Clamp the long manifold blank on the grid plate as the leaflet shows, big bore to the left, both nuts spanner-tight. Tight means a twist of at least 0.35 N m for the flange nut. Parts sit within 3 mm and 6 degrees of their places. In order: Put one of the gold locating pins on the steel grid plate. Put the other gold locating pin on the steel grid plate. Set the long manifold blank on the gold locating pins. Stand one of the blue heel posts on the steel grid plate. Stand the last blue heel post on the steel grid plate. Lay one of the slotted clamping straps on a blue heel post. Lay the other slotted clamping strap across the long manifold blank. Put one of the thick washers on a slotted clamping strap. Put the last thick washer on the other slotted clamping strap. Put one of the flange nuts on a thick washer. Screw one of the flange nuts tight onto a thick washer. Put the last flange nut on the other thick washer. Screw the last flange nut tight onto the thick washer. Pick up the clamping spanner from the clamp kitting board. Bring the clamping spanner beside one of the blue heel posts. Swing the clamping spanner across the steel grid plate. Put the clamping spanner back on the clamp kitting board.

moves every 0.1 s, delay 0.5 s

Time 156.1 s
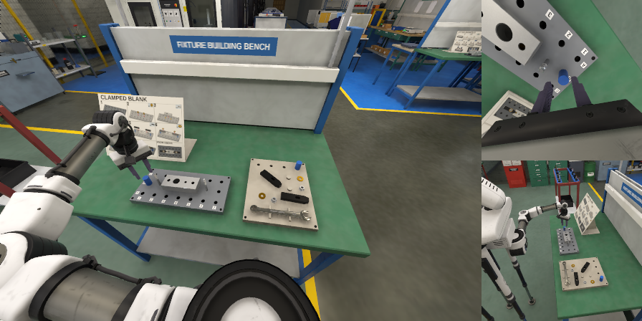C544 R409621354500600501431500427038e416574264 E508544

R557501508e506495519
R557500508
R557500508
R557500508e511498528
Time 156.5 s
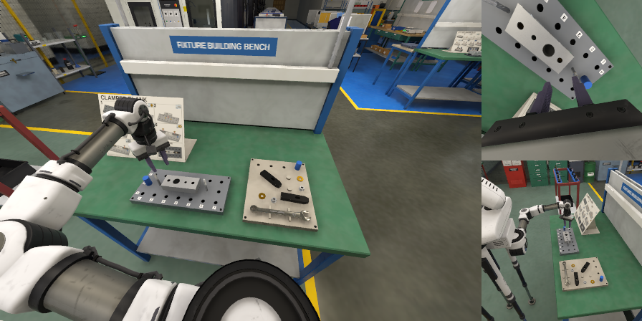C544 R429615357499600501431500427040e417570266 E508544

R557500508e513495529
R557500508500500500500e515496531
R557500509e518496533
R557499509e521496535
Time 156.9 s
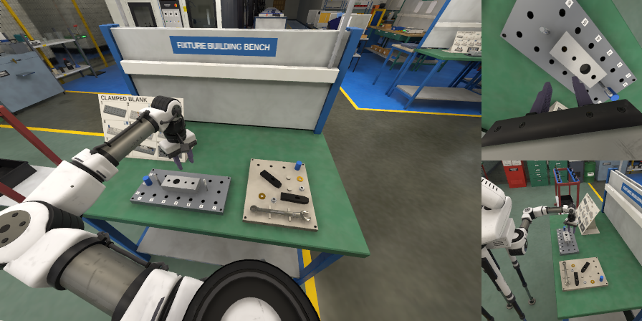C544 R452615360499600501431500427040e420569274 E508544

R557499509e523497535
R557499509500500499500e525496534
R557500509e528496534
R556500508e530497533
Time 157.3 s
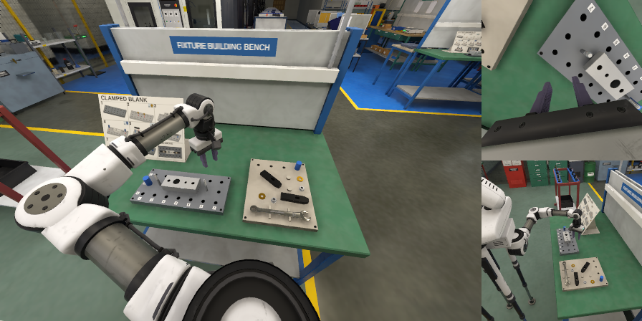C544 R476615363499600501431500427040e425568286 E508544

R556499508e533497533
R556499508e536497532
R557499509e539497531
R557500508e541498529
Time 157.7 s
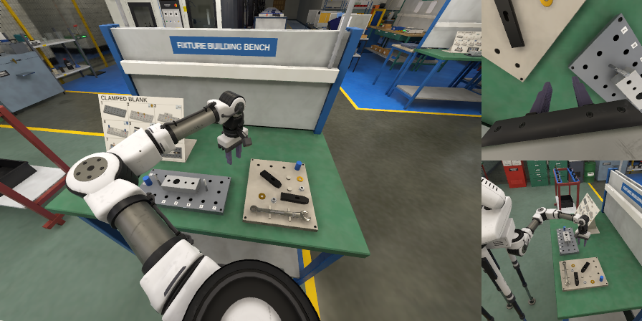C544 R500615366500600500431500427040e434566300 E508544

R557500508e543498527
R557500508e544499524
R557500508e547499522
R556502508e547501519
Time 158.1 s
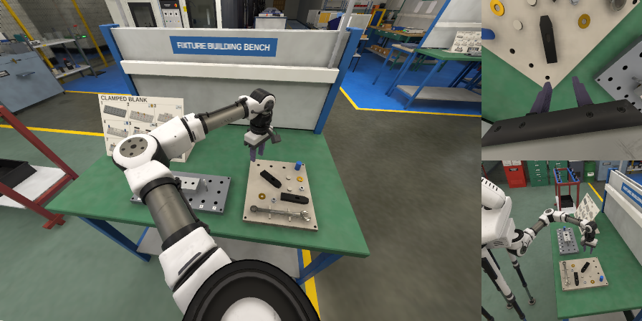C544 R523615369500600500431500427040e448565314 E508544

R554506508e548503517
R544513506
R530523504
R516526503
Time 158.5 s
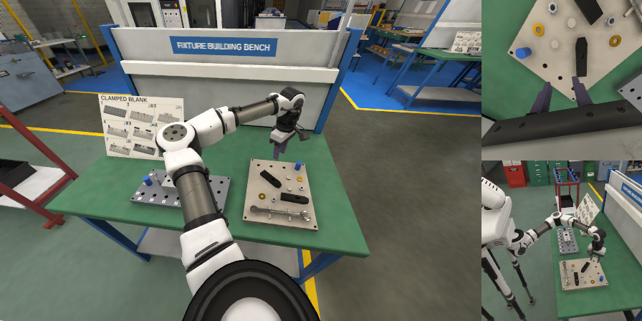C544 R546615372500600500431500427040e466564325 E508544

R506523501
R501515500
R500507500
hold
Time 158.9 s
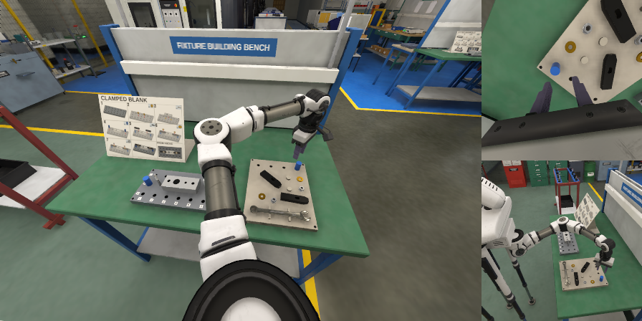C544 R566619375500600500431500427040e485565332 E508544

R500500500
hold
R500503500
R500508499e500500500
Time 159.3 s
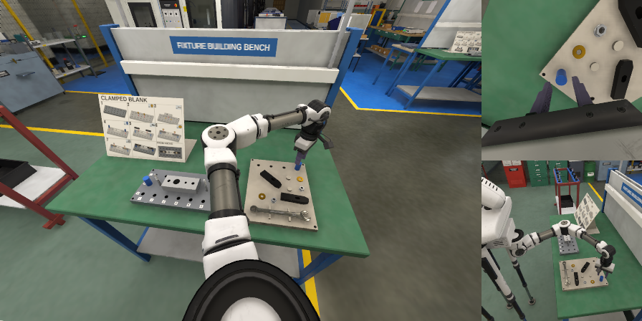C544 R569627375500600500431501427040e488571333 E508544

R501514499
R500518500
R500517500
R500513500
R500508500
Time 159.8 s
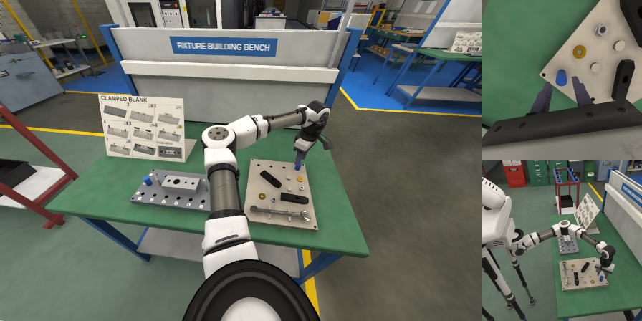C544 R569628375501600500431501427040e488571333 E508544

R500504500
hold
hold
R500500500500500501460
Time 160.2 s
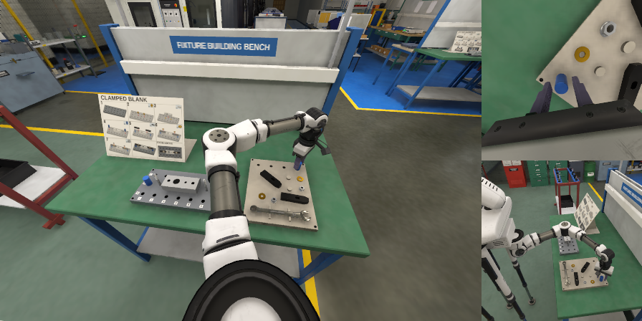C544 R569634375501600500431501427040e488573333 E508544

hold
hold
hold
hold
hold
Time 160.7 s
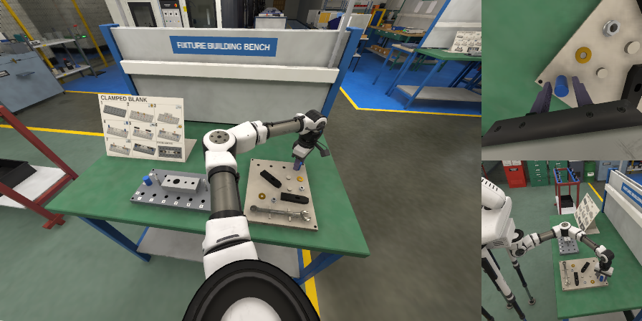C544 R569636375501600500431501427040e488575334 E508544

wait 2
R500493500
R500485500
R500472500e500483498
R499463500
R495453498
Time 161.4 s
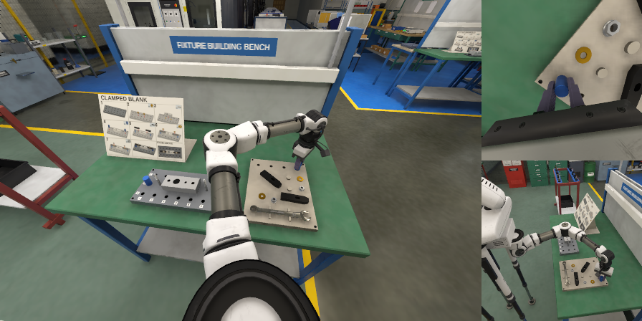C544 R569636375500600501431500427023e488575334 E508544

R488451496e491476494
R474460490e475479490
R459474485e459487486
R449488482e449494482
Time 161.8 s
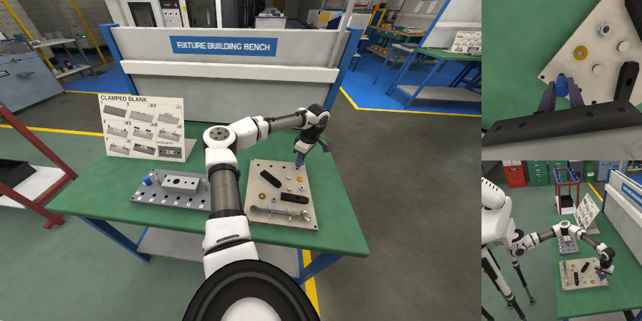C544 R569628375500600501431500427023e489572333 E508544

R446496481e448498479
R447500480e449501476
R447501479499500500500e449502472
R447501479e452503470
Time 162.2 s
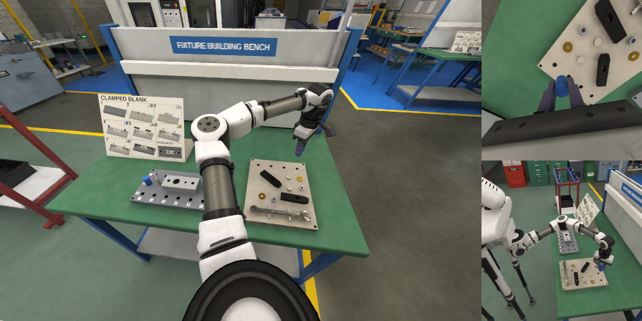C544 R562611372500600501431501427023e484562331 E508544

R446501479e454504467
R447501480e457504465
R447500480e459505462
R447500480e461504459
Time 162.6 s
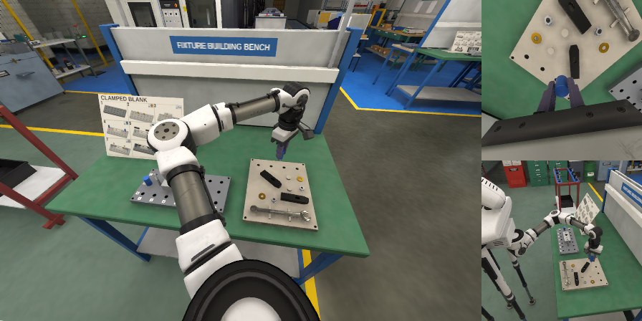C544 R540609365500600501431501427023e463561323 E508544

R446500480e464506457
R446500480e467507456
R448501480e470509455
R453505482e475510458
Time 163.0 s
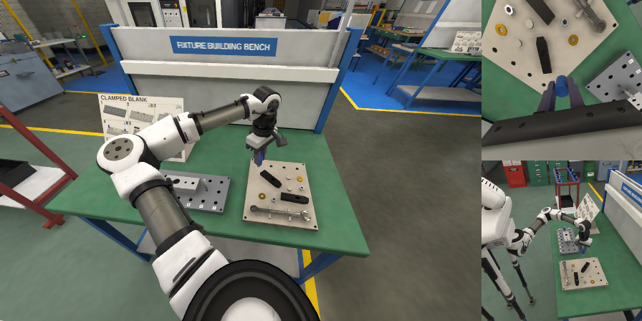C544 R518609357500600501431501427023e444562310 E508544

R460512484e481512464
R473519489e486512473
R485525494e492513485
R494528498e496514494
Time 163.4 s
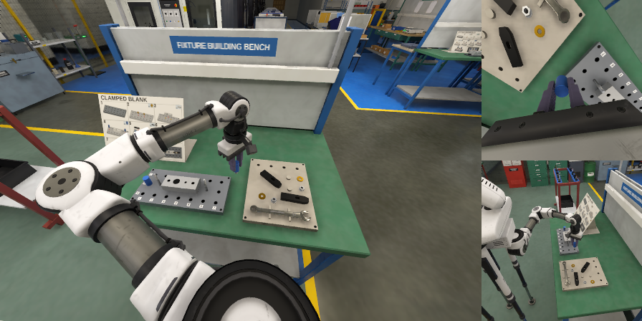C544 R496610349500600501431500427023e429565292 E508544

R498528500e497514497
R500524500
R500518500
R500510500
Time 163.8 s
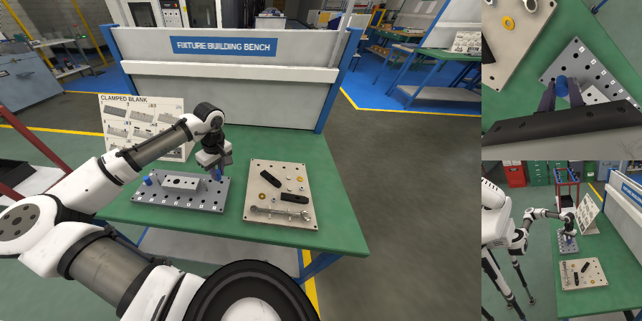C544 R482615343500600500431500427023e421569278 E508544

hold
hold
hold
R501503500
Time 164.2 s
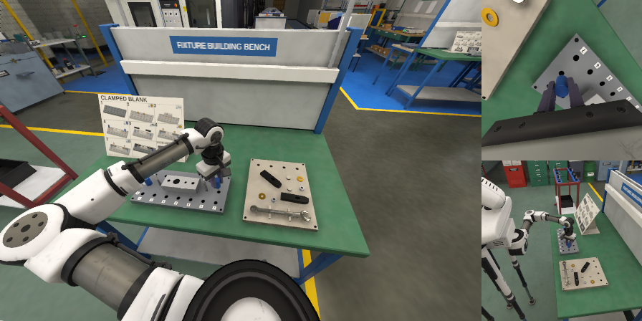C544 R481626343500600500431500427023e420575276 E508544

R501506500
R501506500501500500500
R500505500
R500505499
R500506500
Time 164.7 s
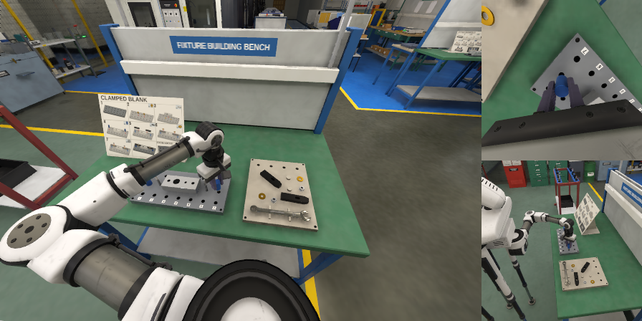C544 R481628343500600500431500427023e420577276 E508544

R500508500
R500509500
R500507500
R500503500
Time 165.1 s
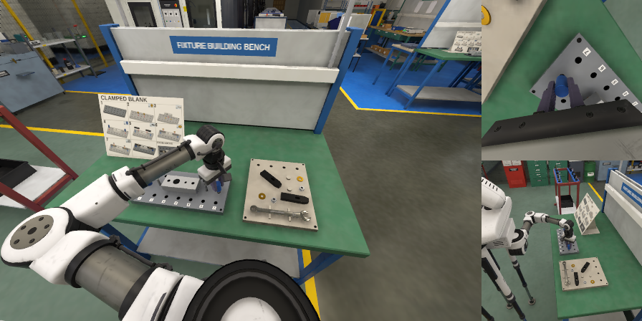C544 R481631343500600501431501427023e419578276 E508544

R500501500
hold
hold
hold
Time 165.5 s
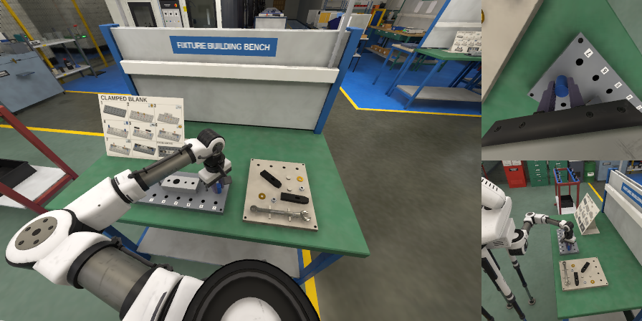C544 R481634343500600501431500427023e419580276 E508544

R500500500500500500514
hold
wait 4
R500496500
R500490500
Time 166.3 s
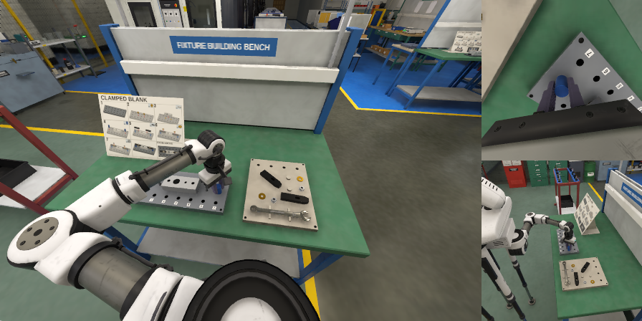C544 R481635343500600501431501427023e419581276 E508544

R500481500500499500500e501488501
R501473500500498500500e501484501
R507467499500495500503e504480506
R519463498500492500500e507476512
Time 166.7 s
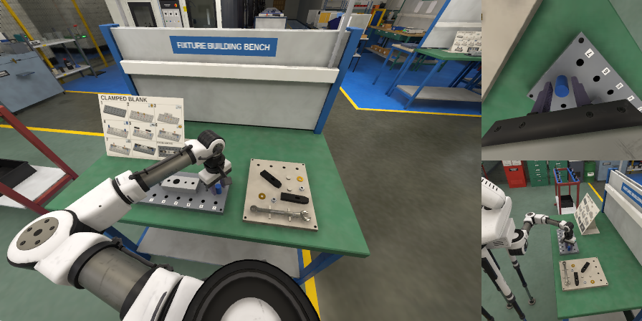C544 R481635343500600501431501427037e419581276 E508544

R534468496500489500500e511477521
R547481495500489500500e516482530
R554493494499490499500e520488536
R556500494499490499500e523490538
